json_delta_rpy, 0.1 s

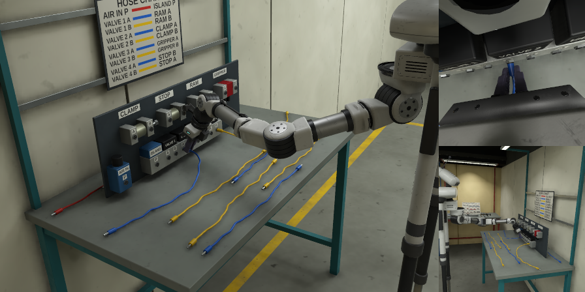R 949 116 63, 47 1 -88, 0 -100 -1, 12. Base. Camera -54 1337 769, 53 -75 -41, -83 -56 -4

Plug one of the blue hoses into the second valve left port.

{"arm": {"grip": 0.24}}
